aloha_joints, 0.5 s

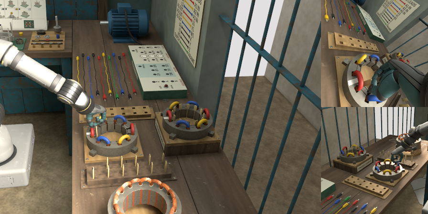R joints 3 -6 -13 127 42 40 -76, 422 -16 894, 0 0 -100, 85 52 0, 0, tips 14 35 88, 16 42 89, 5 37 55. Torso joints 429. Base. Camera 373 -1055 1637, 22 82 -53, 97 -21 7
[0.055, -0.100, -0.222, 2.215, 0.726, 0.693, -1.325, 0.00, 0.014, 0.035, 0.088, 0.016, 0.042, 0.089, 0.005, 0.037, 0.055, 0.429, 0.000, 0.000, 0.000]

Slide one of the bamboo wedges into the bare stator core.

[0.047, -0.046, -0.233, 2.259, 0.824, 0.634, -1.441, 0.00, 0.018, 0.053, 0.076, 0.021, 0.025, 0.076, 0.005, 0.038, 0.053, 0.428, 0.000, 0.000, 0.000]
